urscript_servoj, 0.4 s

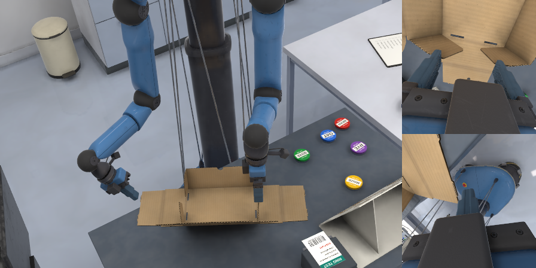R joints 35 -2 93 28 -108 -29, 361 -290 2, 1 53 -85, -2 -85 -53, 0. L joints -11 2 112 0 -112 -80, 438 146 102, 4 0 -100, -100 2 -4, 93. Torso joints 704. Base. Camera 1525 112 1412, -72 -8 -69, -1 99 -11
servoj([0.6044, -0.0435, 1.6278, 0.4852, -1.8785, -0.4988]) # right
rq_move(255) # right
servoj([-0.1924, 0.0416, 1.9549, -0.0044, -1.9560, -1.4042]) # left
rq_move(4) # left
set_torso([0.704])
set_base([0.000, 0.000, 0.0000])

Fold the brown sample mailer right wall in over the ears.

servoj([0.5947, -0.0457, 1.5969, 0.4773, -1.8446, -0.5068]) # right
rq_move(254) # right
servoj([-0.1962, 0.0204, 1.9368, -0.0099, -1.9170, -1.4014]) # left
rq_move(108) # left
set_torso([0.703])
set_base([0.000, 0.000, -0.0002])
